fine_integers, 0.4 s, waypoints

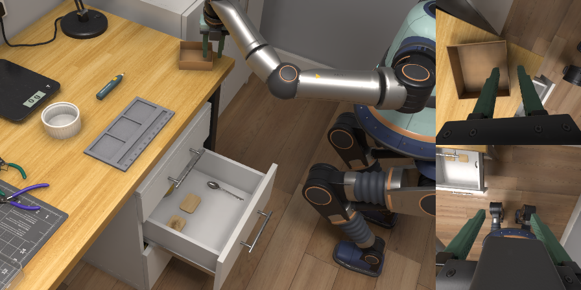R 407 59 691, 0 0 -100, 0 -100 0, 80. L 584 200 461, 11 -19 -98, -88 -48 -1, 31. Camera 109 1222 1309, 26 -62 -74, -89 -45 7
40672,5875,69078,-31410,7,2,8000,58447,20021,46084,25942,-15438,2926,3098

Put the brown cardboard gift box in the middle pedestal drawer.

40659,5863,69088,-31410,9,-2,8000,58520,19837,45184,25937,-15444,2924,2798
